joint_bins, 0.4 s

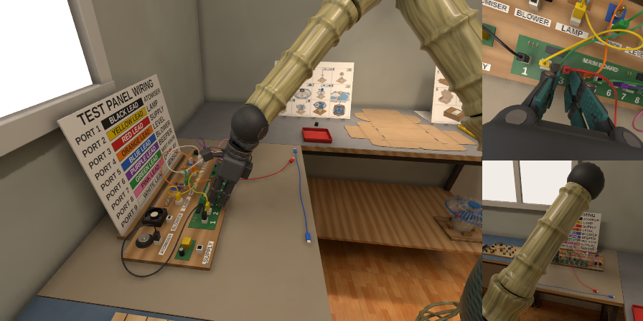R joints 145 24 22 115 -70 -33 58, 749 -200 37, 35 1 -94, 4 -100 0, 18. Torso joints 458. Camera 600 305 462, 15 -85 -51, -98 -17 0

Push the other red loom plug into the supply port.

147 139 137 133 143 105 113 41 128
